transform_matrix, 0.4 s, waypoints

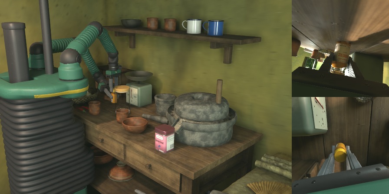R 531 62 882, 0 0 -100, -98 -20 0, 40. L 530 56 830, -5 -90 -44, 100 -5 -1, 41. Base. Camera -730 -1642 1471, 65 70 -29, 74 -68 0
right matrix: 0.198 -0.980 -0.003 0.531 -0.980 -0.198 0.001 0.062 -0.002 0.003 -1.000 0.882; gripper: 0.040
left matrix: 0.017 0.999 -0.048 0.530 0.438 -0.051 -0.898 0.056 -0.899 -0.006 -0.438 0.830; gripper: 0.041
base: 0.000 0.000 0.000

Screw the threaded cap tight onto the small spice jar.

right matrix: 0.182 -0.983 -0.003 0.532 -0.983 -0.182 -0.001 0.062 0.001 0.003 -1.000 0.882; gripper: 0.060
left matrix: 0.022 0.999 -0.035 0.531 0.439 -0.041 -0.897 0.056 -0.898 0.004 -0.440 0.831; gripper: 0.076
